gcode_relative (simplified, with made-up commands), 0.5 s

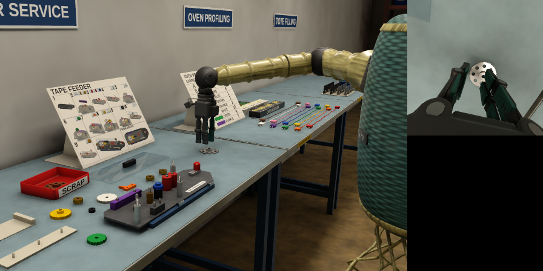R 588 -606 61, 0 0 -100, -46 -89 0, 34. Base. Camera 550 985 488, 3 -97 -25, -100 -3 2

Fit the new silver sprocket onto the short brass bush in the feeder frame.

G91 G1 X-13.5 Y-14.4 Z-13.2
